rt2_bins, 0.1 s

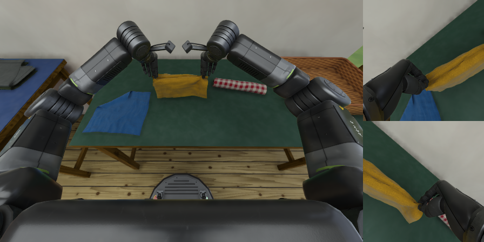R 587 -104 960, 0 -1 -100, 100 1 0, 0, tips 15 36 124, 21 48 125, 6 49 124, -12 47 122, -28 49 109. L 583 122 960, 0 0 -100, -100 -1 0, 0, tips 14 -41 124, 20 -47 125, 4 -51 125, -13 -47 122, -28 -49 109. Base. Head 0 54. Camera 100 0 1333, 52 0 -85, 0 -100 0

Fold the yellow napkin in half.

0 123 128 125 128 126 128 255 128 128 128 128 128 128 128 128 128 128 128 128 128 128 128 123 128 125 128 126 128 255 128 128 128 128 128 128 128 128 128 128 128 128 128 128 128 128 128 128 128 128
